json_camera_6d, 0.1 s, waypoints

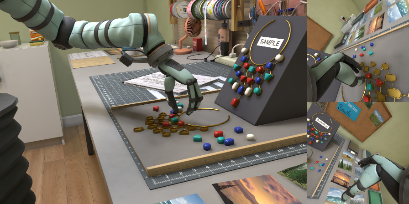R 20 -175 417, 7 95 30, 99 -4 -11, 81, tips 13 -10 103, 18 89 104, 3 90 105. L 66 16 706, 8 95 30, -87 -8 48, 20, tips 12 -23 104, 18 -56 106, 3 -55 105. Camera 286, -7 -95 -30
{"right": {"position": [0.020, -0.175, 0.417], "rotation": [0.096, -0.306, 0.947, 0.993, -0.038, -0.113], "gripper": 0.081, "thumb": [0.013, -0.010, 0.103], "index": [0.018, 0.089, 0.104], "middle": [0.003, 0.090, 0.105]}, "left": {"position": [0.066, 0.016, 0.706], "rotation": [-0.479, 0.303, -0.824, -0.874, -0.082, 0.478], "gripper": 0.020, "thumb": [0.012, -0.023, 0.104], "index": [0.018, -0.056, 0.106], "middle": [0.003, -0.055, 0.105]}}

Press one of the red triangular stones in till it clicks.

{"right": {"position": [0.020, -0.175, 0.417], "rotation": [0.096, -0.307, 0.947, 0.993, -0.038, -0.113], "gripper": 0.081, "thumb": [0.013, -0.010, 0.103], "index": [0.018, 0.089, 0.104], "middle": [0.003, 0.090, 0.105]}, "left": {"position": [0.061, 0.025, 0.705], "rotation": [-0.484, 0.301, -0.821, -0.872, -0.085, 0.483], "gripper": 0.020, "thumb": [0.012, -0.023, 0.104], "index": [0.018, -0.055, 0.106], "middle": [0.003, -0.055, 0.105]}}
